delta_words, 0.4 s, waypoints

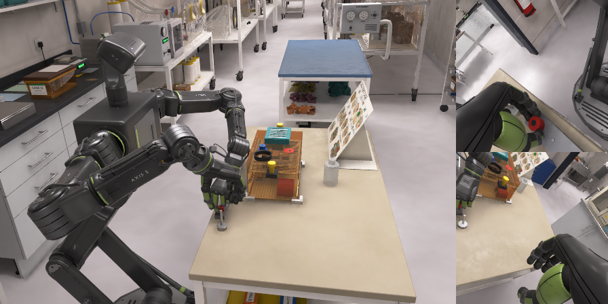R -46 553 869, -1 100 0, 78 0 62, 38, tips 15 20 124, 21 74 125, 4 73 125, -12 74 122, -28 76 109. L -65 811 1232, 0 100 0, 56 0 83, 19, tips 15 -29 124, 24 -63 126, 6 -64 125, -10 -40 66, -21 -39 59. Base. Camera 1665, -2 44 90, 100 5 0

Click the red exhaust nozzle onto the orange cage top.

R right 0 tipaway 0 open 1t500500500i500500500m500500500l500500501 L right 0 ccw 1 close 19t503472489i497515494m499514493r500500497l500500497 B500500500
